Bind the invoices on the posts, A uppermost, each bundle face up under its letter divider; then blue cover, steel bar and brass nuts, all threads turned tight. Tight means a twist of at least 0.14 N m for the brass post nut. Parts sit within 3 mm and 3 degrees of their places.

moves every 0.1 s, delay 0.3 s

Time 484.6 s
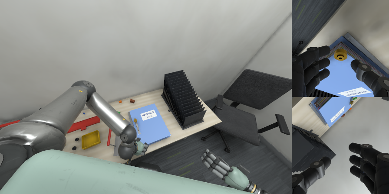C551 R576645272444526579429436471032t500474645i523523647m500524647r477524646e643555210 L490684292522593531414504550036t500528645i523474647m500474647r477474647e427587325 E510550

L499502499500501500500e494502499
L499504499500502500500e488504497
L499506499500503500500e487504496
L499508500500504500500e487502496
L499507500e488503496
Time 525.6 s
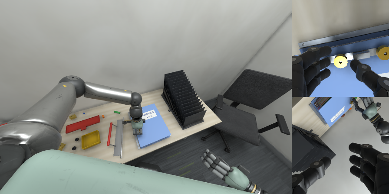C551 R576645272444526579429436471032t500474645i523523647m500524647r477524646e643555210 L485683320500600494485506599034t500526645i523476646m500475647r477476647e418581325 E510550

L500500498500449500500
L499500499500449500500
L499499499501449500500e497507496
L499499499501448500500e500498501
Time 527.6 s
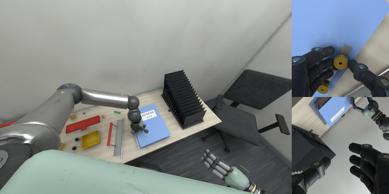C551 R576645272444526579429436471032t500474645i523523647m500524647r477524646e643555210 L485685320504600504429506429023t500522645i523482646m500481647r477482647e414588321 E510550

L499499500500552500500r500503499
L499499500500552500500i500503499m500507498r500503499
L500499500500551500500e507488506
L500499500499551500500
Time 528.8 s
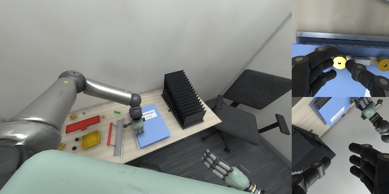C551 R576645272444526579429436471032t500474645i523523647m500524647r477524646e643555210 L485685320501600494477506597019t500518644i523487645m500481647r477487645e422575327 E510550

L498499499500551500500i500501500
L498500499500551500500
L498500499500551500500e508498501
L497500499500552501500t500492497
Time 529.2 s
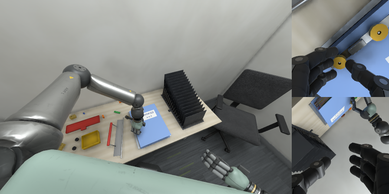C551 R576645272444526579429436471032t500474645i523523647m500524647r477524646e643555210 L485684320497600495553506585019t500518644i523487645m500481647r477488645e428569330 E510550

L497500499500552501500e508497501
L497500499500552500500e502500500
L497500500499551500500t500495499i500498501m500506499r500499501e499500500
L497500500500551500500t500497499m500505499r500498501e498503499
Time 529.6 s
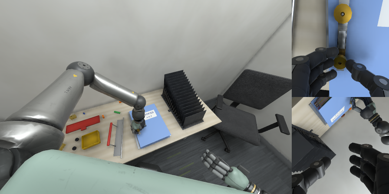C551 R576646272444526579429436471032t500474645i523523647m500524647r477524646e643555210 L486685320494600499597506523018t500518644i523488645m500482646r477488645e433567331 E510550

L497500500500552500500i500498501
L497500500500551500500
L497500500500548500500m500504499
L498500500500530500500t500494498m500503499
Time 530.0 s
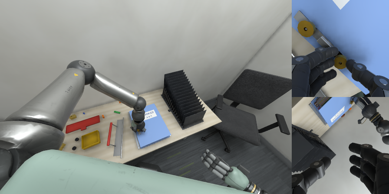C551 R576645272444526579429436471032t500474645i523523647m500524647r477524646e643555210 L485684320495600503585506447019t500519645i523487645m500482647r477487645e433566331 E510550

hold
hold
Lt500495499
Lt500496499m500503499
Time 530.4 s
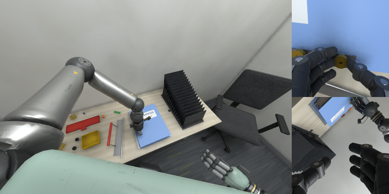C551 R576645272444526579429436471032t500474645i523523647m500524647r477524646e643555210 L485685320498600505536506407019t500520645i523486646m500483646r477486646e434563331 E510550

Lt500499500m500501500
Lt500501500m500499500
Li500499500r500499500
Lt500501500i500498500m500499500r500498500
L498500500i500498500m500498500r500498500
Lt500503499i500496500m500496500r500496500
Lt500506499i500492500m500494500r500492500
Lt500506500i500492501r500492501
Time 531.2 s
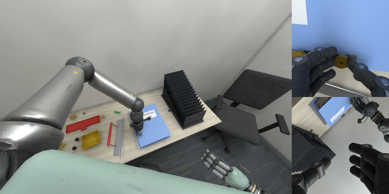C551 R576645272444526579429436471032t500474645i523523647m500524647r477524646e643555210 L485685320498600505535506407022t500522645i523485646m500482647r477485646e434563331 E510550

Lt500504500
Lt500500501
L499498499t500499500
L499496499500497500500i500499500r500499500
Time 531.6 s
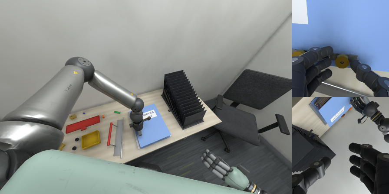C551 R576645272444526579429436471032t500474645i523523647m500524647r477524646e643555210 L485685320498600505536506407033t500527645i523478646m500476647r477478646e434563331 E510550

L500495499500478500500
L500497499501458500500
L499499500501449500500
L499499500500448500500
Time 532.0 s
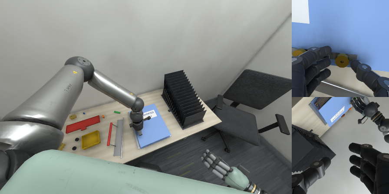C551 R576645272444526579429436471032t500474645i523523647m500524647r477524646e643555210 L485684320497600505541506409033t500527645i523476647m500476647r477476646e434562331 E510550

L499499499500448500500
L499500499501447500500
L499500500501448500500e493510498
L499499499501448500500
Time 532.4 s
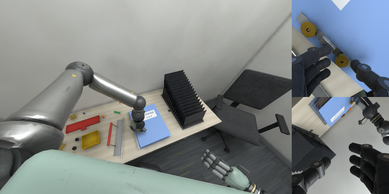C551 R576645272444526579429436471032t500474645i523523647m500524647r477524646e643555210 L485683320494600502593506463033t500527645i523476647m500476647r477476646e431567330 E510550

L499499499501447500500
L498500499500448500500
L498500499500448499500
L498499499501448500500e488510495
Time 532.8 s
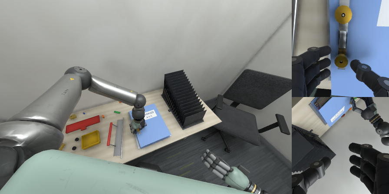C551 R576645272444526579429436471032t500474645i523523647m500524647r477524646e643555210 L485683320494600498591507541033t500527645i523476647m500476647r477476646e428572329 E510550

L499500498501448500500
L500500498501448500500
L499499499500447500500e488510494
L499499499500447499500
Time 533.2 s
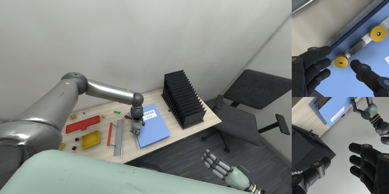C551 R576645272444526579429436471032t500474645i523523647m500524647r477524646e643555210 L485683320498600494535506594033t500527645i523476647m500476647r477476646e422578327 E510550

L499500499501448499500
L499500498501448500500e491508495
L499499499500448500500
L500499499500448500500
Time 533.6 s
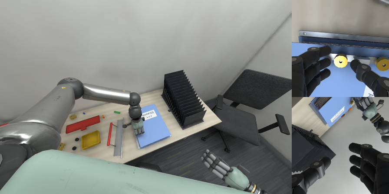C551 R576645272444526579429436471032t500474645i523523647m500524647r477524646e643555210 L485683320503600494456506590033t500527645i523476647m500476647r477476646e417582324 E510550

L499500498500448500500
L499500499501448500500
L500499499501447500500e500500500
L500499499500448500500e503495503
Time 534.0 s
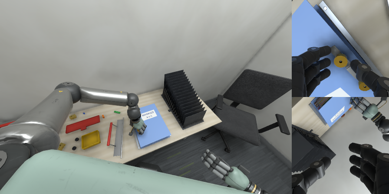C551 R576645272444526579429436471032t500474645i523523647m500524647r477524646e643555210 L485683320505600498405506532033t500527645i523476647m500476647r477476646e413586321 E510550

L500499500500447500500e505495504
L499500499501451500500e506496504
L499499500501470500500
L499499499500490499500
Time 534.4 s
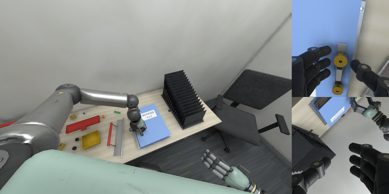C551 R576645272444526579429436471032t500474645i523523647m500524647r477524646e643555210 L485683320505600502411506454033t500527645i523476647m500476647r477476646e413588321 E510550

L499500499500498499500
hold
Lt500499500i500502500m500502500r500501500
L500502499t500495500i500505500m500505500r500505500
